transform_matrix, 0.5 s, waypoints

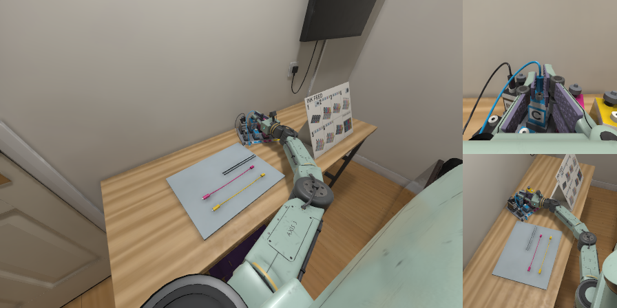R 836 -580 118, 100 0 1, 0 -100 2, 11. Base. Head -32 41. Camera 228 -44 531, 64 -39 -66, -52 -85 0
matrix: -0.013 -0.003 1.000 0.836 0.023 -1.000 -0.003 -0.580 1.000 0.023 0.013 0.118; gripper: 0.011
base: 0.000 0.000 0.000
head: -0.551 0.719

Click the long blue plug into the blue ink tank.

matrix: -0.005 -0.003 1.000 0.836 0.018 -1.000 -0.003 -0.580 1.000 0.018 0.005 0.114; gripper: 0.007
head: -0.548 0.720
